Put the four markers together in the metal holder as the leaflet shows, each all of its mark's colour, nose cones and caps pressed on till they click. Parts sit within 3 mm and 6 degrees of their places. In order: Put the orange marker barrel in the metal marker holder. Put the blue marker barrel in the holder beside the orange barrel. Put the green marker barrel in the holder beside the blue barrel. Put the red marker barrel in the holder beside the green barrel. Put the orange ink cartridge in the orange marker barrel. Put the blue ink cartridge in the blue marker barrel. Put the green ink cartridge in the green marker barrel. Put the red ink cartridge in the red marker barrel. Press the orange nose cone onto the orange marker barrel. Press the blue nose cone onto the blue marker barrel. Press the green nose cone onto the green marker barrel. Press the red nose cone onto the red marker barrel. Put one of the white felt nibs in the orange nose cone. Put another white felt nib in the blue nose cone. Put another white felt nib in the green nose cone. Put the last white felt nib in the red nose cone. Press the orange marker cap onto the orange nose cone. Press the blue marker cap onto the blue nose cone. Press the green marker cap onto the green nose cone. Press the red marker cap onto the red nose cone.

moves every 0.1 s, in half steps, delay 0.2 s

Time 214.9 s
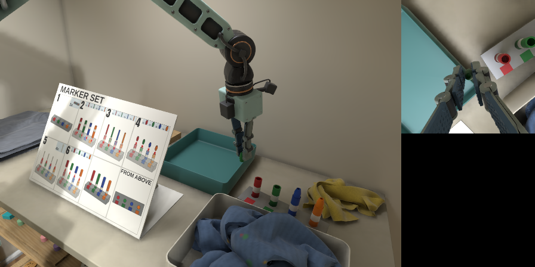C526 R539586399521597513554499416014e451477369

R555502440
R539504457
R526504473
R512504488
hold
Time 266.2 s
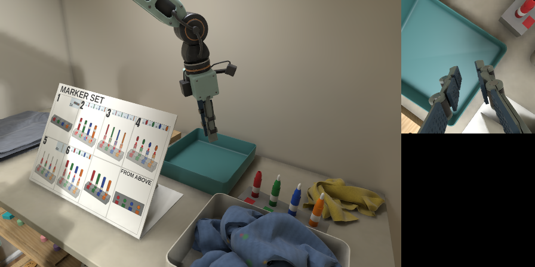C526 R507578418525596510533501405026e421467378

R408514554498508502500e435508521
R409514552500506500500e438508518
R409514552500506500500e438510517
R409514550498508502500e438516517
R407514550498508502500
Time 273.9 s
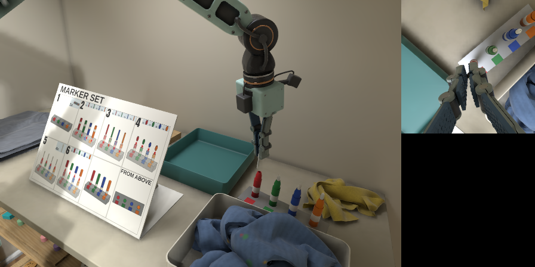C526 R544578391522597512546500411006e450474367

hold
hold
R500502500
R500504500504500501500
R500506498505500503500
R502508498
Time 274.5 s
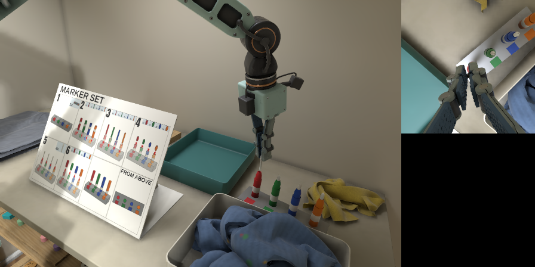C526 R545578391523597512546500411006e450474366

R502510500
R500512500
R500510500
R500510500
R500510500
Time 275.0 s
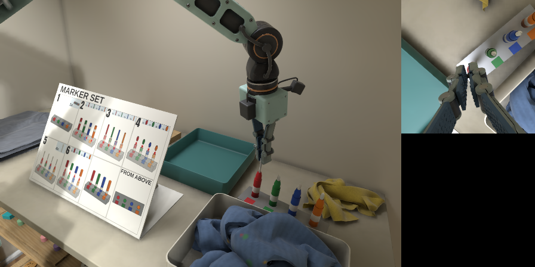C526 R545581390521597513546502411006e452476366

R500510500
R500510500
R500510500
R500510500
R500510500
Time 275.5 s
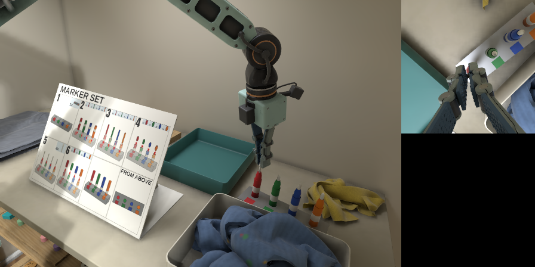C526 R545584390522597513546502411006e452477366

R500510500
R502510500
R502510500
R502510500
R500506500
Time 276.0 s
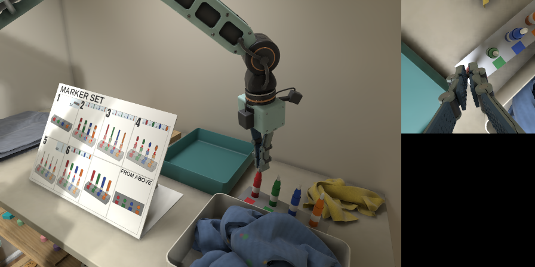C526 R545586390521597513546502411006e453478367

hold
hold
R500500500500500500531
hold
hold
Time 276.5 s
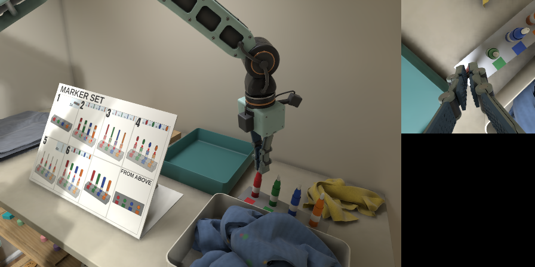C526 R545587390522597513546502411006e454478367

hold
hold
hold
R500496500
R500486500
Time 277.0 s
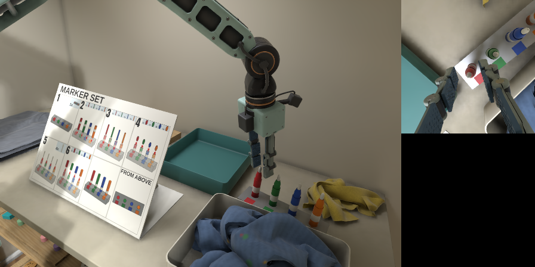C526 R545588390522597513546502411037e454478367

R500472500
R498450500
R489440510500498500500e474476502
R462456539500494500500
R436480566498492500500
